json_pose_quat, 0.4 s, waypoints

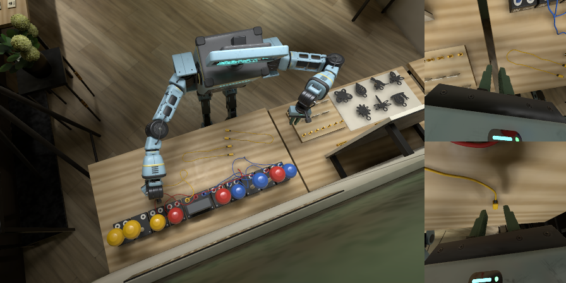R 507 -575 850, -50 -21 -84, 40 -91 -1, 36. L 413 300 1004, 19 -5 -98, -29 -96 0, 16. Base. Camera 832 -354 2208, -33 13 -94, 26 97 5
{"right": {"position": [0.507, -0.575, 0.850], "rotation": [0.054, 0.938, 0.200, -0.277], "gripper": 0.036}, "left": {"position": [0.413, 0.300, 1.004], "rotation": [0.012, 0.984, -0.146, 0.097], "gripper": 0.016}, "base": [0.000, 0.000, 0.000]}

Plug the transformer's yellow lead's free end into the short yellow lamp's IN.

{"right": {"position": [0.501, -0.577, 0.845], "rotation": [0.053, 0.939, 0.197, -0.276], "gripper": 0.032}}
